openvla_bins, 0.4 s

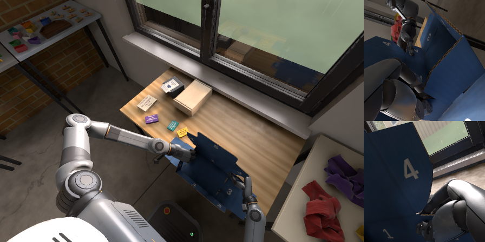R 256 270 852, -63 -34 69, 61 -77 19, 0, tips 17 41 122, 24 55 124, 6 53 124, -13 50 121. L 46 192 918, 45 9 89, -81 -37 45, 0, tips 16 -41 122, 24 -54 125, 6 -57 125, -12 -41 116. Base. Camera 1672, -7 -51 -85

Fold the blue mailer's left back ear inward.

126 139 139 154 166 95 0 127 127 129 127 126 127 128 128 128 128 128 128 128 128 128 128 128 128 0 127 134 131 128 124 130 128 125 129 128 132 126 128 128 128
